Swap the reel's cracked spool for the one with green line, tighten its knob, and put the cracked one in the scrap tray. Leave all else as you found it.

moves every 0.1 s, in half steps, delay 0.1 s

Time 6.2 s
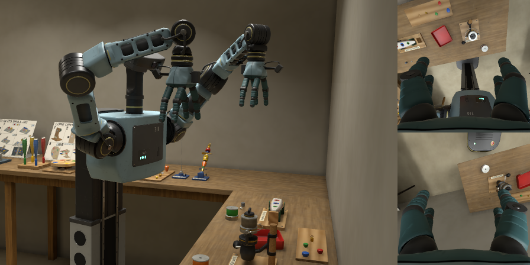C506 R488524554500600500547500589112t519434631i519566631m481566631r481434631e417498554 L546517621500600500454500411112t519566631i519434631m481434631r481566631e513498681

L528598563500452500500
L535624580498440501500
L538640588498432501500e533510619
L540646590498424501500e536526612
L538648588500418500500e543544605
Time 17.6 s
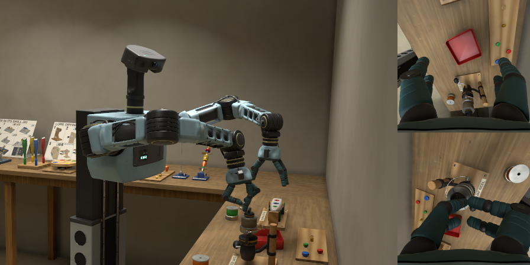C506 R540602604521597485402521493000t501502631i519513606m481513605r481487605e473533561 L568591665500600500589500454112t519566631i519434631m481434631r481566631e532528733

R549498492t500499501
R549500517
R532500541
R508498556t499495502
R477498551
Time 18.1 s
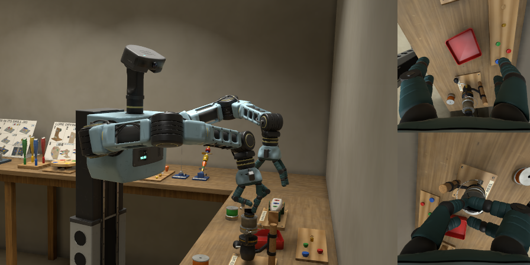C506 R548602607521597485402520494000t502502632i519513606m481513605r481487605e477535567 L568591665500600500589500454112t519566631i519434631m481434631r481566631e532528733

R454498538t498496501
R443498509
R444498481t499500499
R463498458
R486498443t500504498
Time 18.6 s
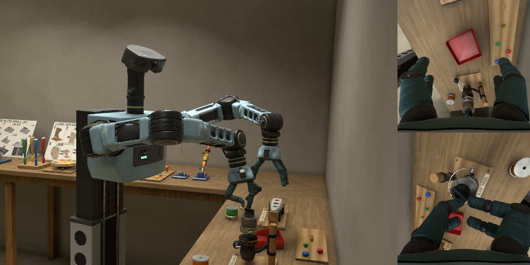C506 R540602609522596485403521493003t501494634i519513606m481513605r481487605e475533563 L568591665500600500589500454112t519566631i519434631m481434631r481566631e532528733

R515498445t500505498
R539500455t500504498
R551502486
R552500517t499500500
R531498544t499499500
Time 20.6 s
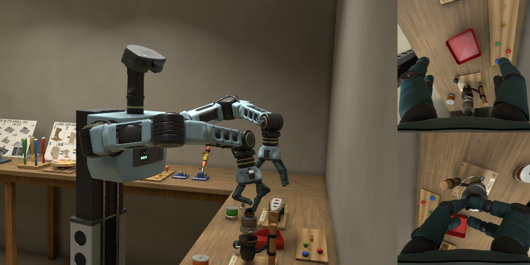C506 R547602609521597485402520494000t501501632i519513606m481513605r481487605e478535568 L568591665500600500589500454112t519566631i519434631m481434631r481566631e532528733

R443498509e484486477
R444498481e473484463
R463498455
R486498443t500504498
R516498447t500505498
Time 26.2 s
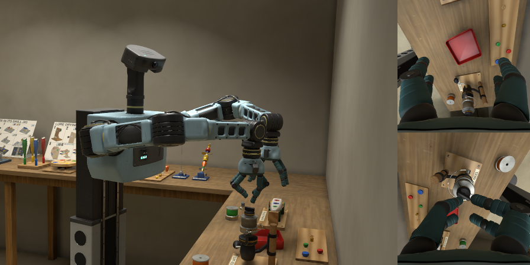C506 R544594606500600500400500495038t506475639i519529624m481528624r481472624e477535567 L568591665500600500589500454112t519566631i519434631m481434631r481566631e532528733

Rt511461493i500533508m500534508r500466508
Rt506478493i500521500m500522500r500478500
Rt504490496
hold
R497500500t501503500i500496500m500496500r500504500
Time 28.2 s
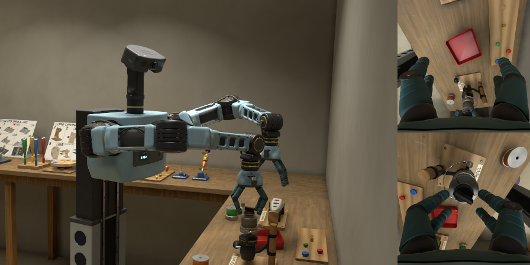C506 R544605611500600500400500495046t518469631i519531631m481530631r481470631e479540569 L568591665500600500589500454112t519566631i519434631m481434631r481566631e532528733

Rt500499500i500501500
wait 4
R496498498
R493498497
hold
hold
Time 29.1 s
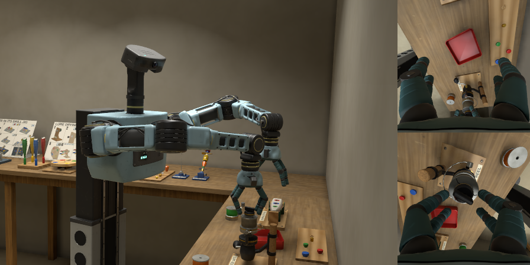C506 R543605611500600500400500495047t518468631i519532631m481532631r481468631e479540569 L568591665500600500589500454112t519566631i519434631m481434631r481566631e532528733

hold
hold
R497498500500498500500t500511500i500489500m500490500r500510500
R497498500500494500500t500512500i500488500m500488500r500512500
R494498499500492500500t500512500i500488500m500488500r500512500
R494500499500490500500t500501500i500497500m500498500r500502500
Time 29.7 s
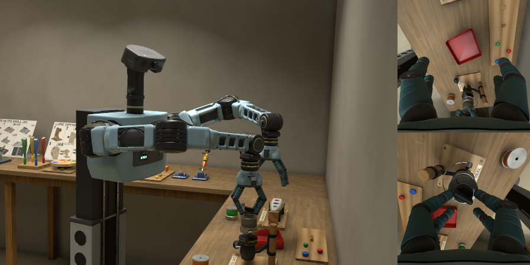C506 R543605611500600500400500493029t518477631i519522631m481522631r481478631e479540569 L568591665500600500589500454112t519566631i519434631m481434631r481566631e532528733

R494500499500492500500t500505498i500491497m500493498r500507498
R494500499500492500500t500512495i500482493m500485494r500515494
R494498499500492500500t500516494i500478490m500480491r500520491
R494498499500490500500i500479491m500485493r500515493
R494498499500490500500t500517495i500476491m500489496r500511496
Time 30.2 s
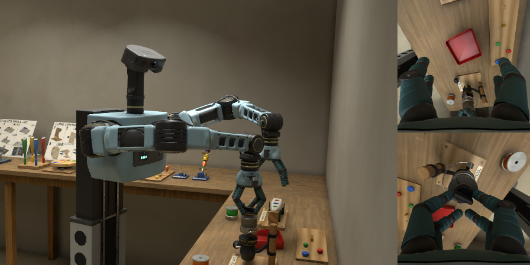C506 R543605611500600500401500487026t518478630i519520630m481506625r481494625e479540568 L568591665500600500589500454112t519566631i519434631m481434631r481566631e532528733

R494498499500490500500t500517494m500493498r500507498
R494498499500492500500
R494498499500492500500i500476490
hold
R494496499500496500500
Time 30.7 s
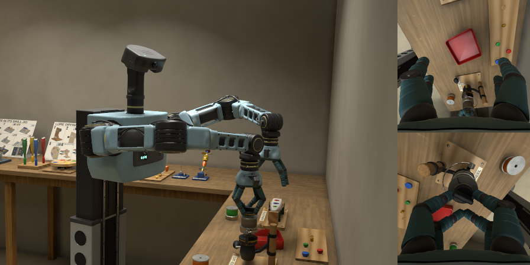C506 R543605611500600500402500481026t518479630i519520631m481506626r481494626e479540568 L568591665500600500589500454112t519566631i519434631m481434631r481566631e532528733

R494494499
R494492499500498500500
hold
hold
hold
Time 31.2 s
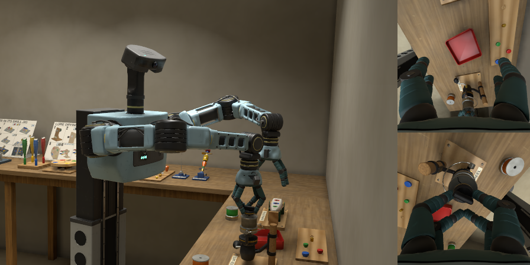C506 R542604611500600500402500480026t518479630i519520631m481506626r481494626e479540568 L568591665500600500589500454112t519566631i519434631m481434631r481566631e532528733

R495474496 L490500483502500499500t500494500i500506500m500506500r500494500
R489450488 L482502468t500488500i500512500m500512500r500488500
R472436454500504497500 L477502455t500488500i500512500m500512500r500488500
R451440417 L474504443t500489500i500511500m500511500r500489500
R432456384500508500500 L463506414t500489500i500511500m500511500r500489500e517482431
R421472365500508500500 L448510382t500489500i500511500m500511500r500489500e519480403
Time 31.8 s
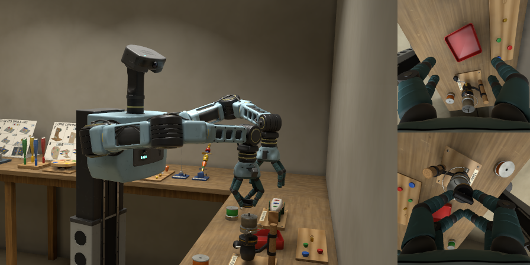C506 R538595604501600500402501481026t518479630i519521631m481506626r481494626e472535559 L565592658500600500589500454088t519551631i519447631m481447631r481553631e534526726

R415484357501510502500 L436512356t500489500i500511500m500511500r500489500e519482378
R413490354501510502500 L433514344t500496500i500510500m500510500r500489500e516492364
R416492358500512503500 L429516339t500496500i500504500m500504500r500496500e507498355
R420494368498512501500 L429518339t500496500i500504500m500504500r500496500
R430496385498510501500 L431526345t500497500i500504500m500504500r500497500
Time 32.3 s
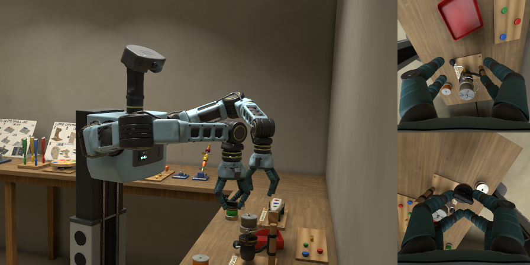C506 R523592576501600501401501488026t518479630i519521631m481506626r481494626e451535541 L554595630500600501589501454064t519540631i519460631m481460631r481539631e537524700

R440496403498510501500 L436538359t500492499i500513499m500513499r500487499
R454496425500508503500e441502476 L450558393t500497499i500504499m500504499r500495499
R466496446500508503500 L467574430t500501500i500499500m500499500r500501500
R478498469 L483576466i500495500m500495500r500505500
L493566487
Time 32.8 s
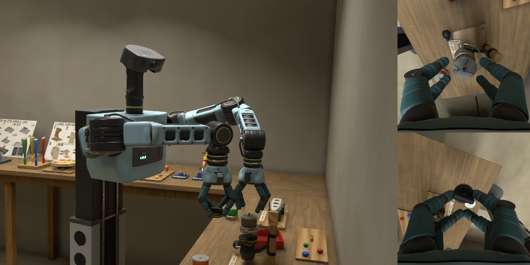C506 R513591559501600501400501494025t518479630i519521631m481506626r481494626e439536536 L544604607500600501589501454054t519536631i519466631m481466631r481534631e535530680

L497544500
hold
R498498501
hold
L500500503
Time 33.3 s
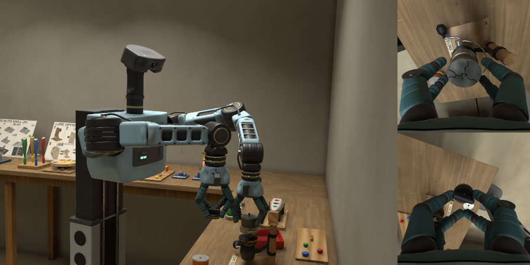C506 R512591558500600500400500495025t518479630i519521631m481506626r481494626e438536535 L543612606500600501589500454058t519537631i519463631m481463631r481537631e535533678

hold
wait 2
R499498506
R500498507 L501498504
hold
hold
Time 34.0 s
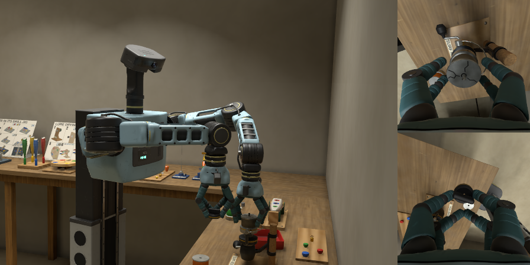C506 R512591558500600500400500495025t518479630i519521631m481506626r481494626e439536536 L544612606500600500589500454058t519537631i519463631m481463631r481537631e535533679

hold
R500498503
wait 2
L498500504499496498500t500491500i500510500m500510500r500490500
L498500504499494498500t500488500i500512500m500512500r500488500
L498500504500492500500t500488500i500512500m500512500r500488500
L500498503500492500500t500489500i500512500m500512500r500489500
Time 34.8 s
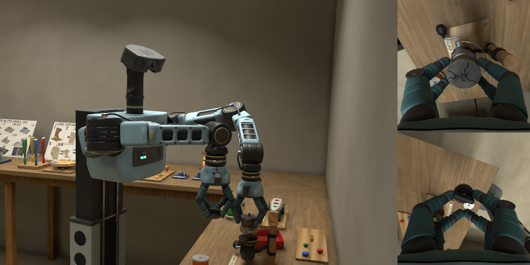C506 R512591558500600500400500495025t518479630i519521631m481506626r481494626e439536536 L544612606500600500590500456039t519527631i519472631m481473631r481527631e535533679

L500498503500492500500t500497499i500506499m500505499r500495499
L500498503500492500500t500493497i500512496m500512496r500489496
L498500501500490500500t500490496i500518494m500517494r500484494
L497494502500492500500i500517495m500516495
L497468502500494500500i500516495
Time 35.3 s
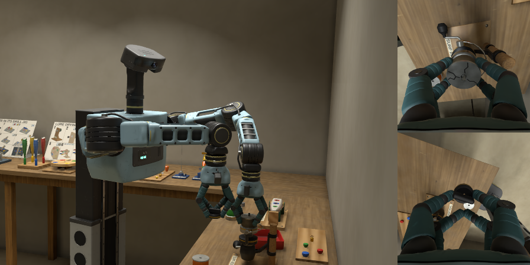C506 R512591558500600500400500495025t518479630i519521631m481506626r481494626e439536536 L544612606500600501592500461035t519526631i519474631m481475631r481525631e535533679

L498434504
Rt500516495i500475489 L499392508
L496370522
L494404563t500489497i500518494m500517494r500483495e500444566
L490462610500502500500t500487496i500521493m500520493r500480494
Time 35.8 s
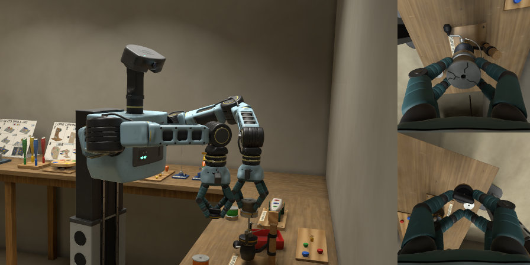C506 R512591558500600500400500495025t518479630i519520631m481506626r481494626e439536536 L543594609501600500593500463035t519526630i519474631m481475631r481525630e534524684

L488518644500504500500t500485496i500523492m500522492r500478493
L486552660r500478492
L485568665501504502500
L483576665501506502500t499486496
L480578664501506502500e494548647
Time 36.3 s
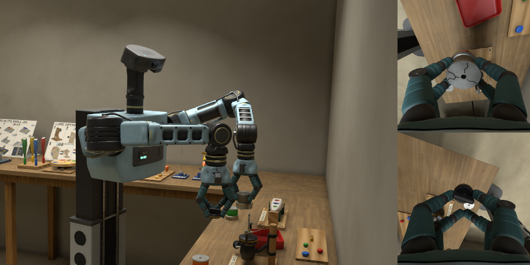C506 R513591558500600500400500495025t518479630i519520631m481506626r481494626e439536536 L542602638501600500592499461034t519525630i519475631m481475631r481524630e537523711

L479580663501506502500e485570651
L480580662501506502500e471594659
L481580663501506502500e451606655
L486580663e427606656
L489580660503504500500e409600644
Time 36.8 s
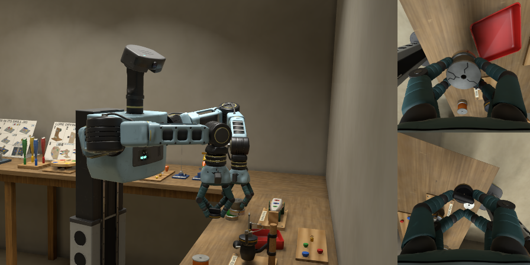C506 R513591558500600500400500495025t518479630i519520631m481506626r481494626e439536536 L539617669500600499590499457034t519525630i519475631m481475631r481524630e530540742

L489584650503504500500
L489588636503504500500
L486592601502504499500
L484590568
L487578537
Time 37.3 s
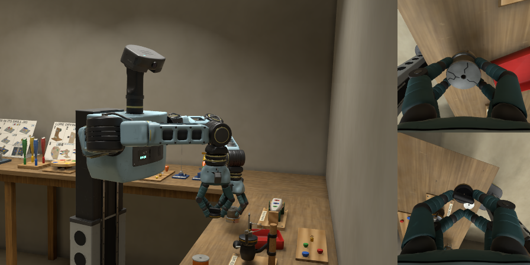C506 R512591559500600500400500495025t518479630i519520631m481506626r481494626e439536536 L538635692500600499589499455034t519525630i519475631m481475631r481524630e514552760

L491560519
L493536507
hold
L497506502
hold
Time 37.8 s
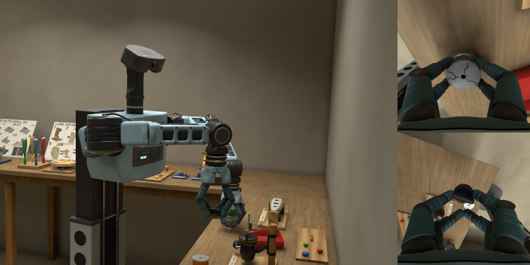C506 R513591558500600500400500495025t518479630i519520631m481506626r481494626e439536536 L537642695500600500589500454034t519525630i519475631m481475631r481524630e514553760

hold
hold
L497498500500498500500t500493498i500512497m500511497r500489497
L497496500500496500500t500501500i500501500m500501500r500501500
L497496500500494500500t500502500i500498500m500498500r500502500
L498490501t500504500i500496500m500496500r500504500
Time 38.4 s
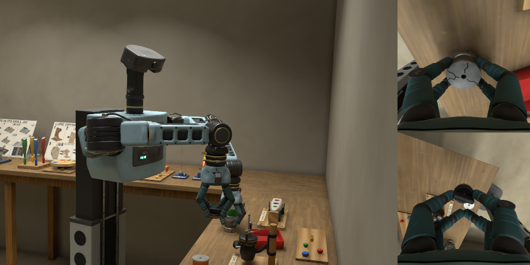C506 R513591558500600500400500495025t518479630i519520631m481506626r481494626e439536536 L537642695500600500590500456038t519527631i519473631m481474631r481527631e514553760

L498472501500496500500t500510500i500489500m500489500r500510500
L501452504t500519500i500480499m500480499r500520500
L513432528t500514500i500485500m500485500r500516500
L521424561t500507500i500491500r500509500
L522434600502502499500i500498500
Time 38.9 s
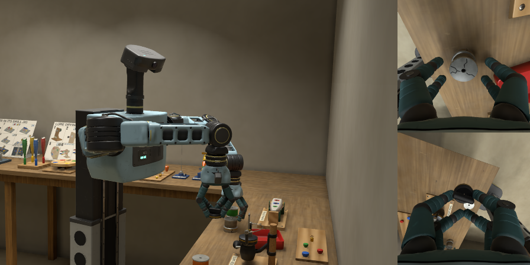C506 R513591558500600500400500495025t518479630i519520631m481506626r481494626e439536536 L538633698500600500591500457072t519544631i519456631m481457631r481544631e508553764

L511452629
L500468640502504499500
L492480636
L492484619501504502500
L496488601
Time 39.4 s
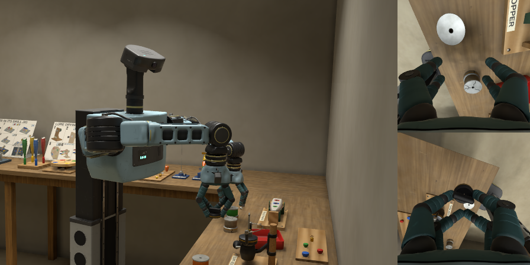C506 R512591559500600500400500495025t518479630i519520631m481506626r481494626e439536536 L539626723501600499590499456072t519544631i519456631m481456631r481544631e483555772

L501490580503502500500
L501494560502502499500
L501496539502502499500
hold
hold
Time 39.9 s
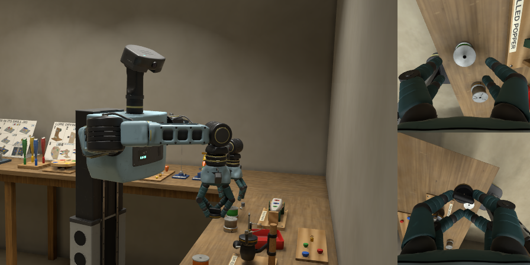C506 R513591559500600500400500495025t518479630i519520631m481506626r481494626e439536536 L540625734501600500589499454072t519544631i519456631m481456631r481544631e475554773

hold
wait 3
L496498498
L495498496
hold
hold
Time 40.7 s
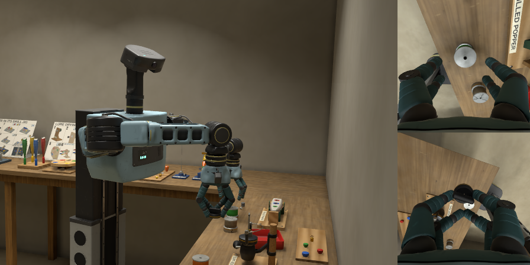C506 R513591558500600500400500495025t518479630i519520631m481506626r481494626e439536536 L540625734501600500589500454072t519544631i519456631m481456631r481544631e475554773

hold
hold
L504524502t500494500i500505500m500505500r500494500
L508550504
L508570504t500494500i500505500m500505500
L505578504t500498500e536502496
